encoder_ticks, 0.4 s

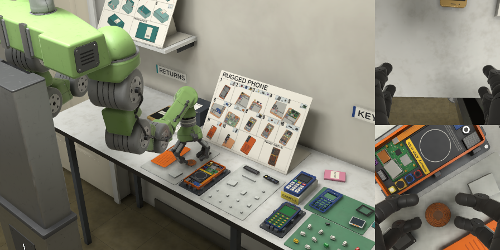R joints -22 13 33 48 125 130 3, 511 -65 25, -10 -19 -98, -87 49 0, 46, tips 18 -31 131, 18 31 130, -18 31 131, -18 -31 131. L joints 19 0 75 31 130 134 -159, 532 357 164, 0 0 -100, 0 -100 0, 126, tips 18 74 147, 18 -74 147, -18 -74 147, -18 74 147. Torso joints 781. Base. Camera -617 -1088 1077, 63 59 -50, 66 -75 -3
1803,2193,2419,2599,3470,3523,2084,46,18,-31,131,18,31,130,-18,31,131,-18,-31,131,2269,2053,2896,2401,3527,3577,234,126,18,74,147,18,-74,147,-18,-74,147,-18,74,147,781,0,0,2048

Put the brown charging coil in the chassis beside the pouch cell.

1803,2195,2414,2599,3476,3517,2089,46,18,-31,131,18,31,130,-18,31,130,-18,-31,130,2270,2053,2896,2401,3527,3578,234,126,18,74,147,18,-74,147,-18,-74,147,-18,74,147,781,0,0,2048
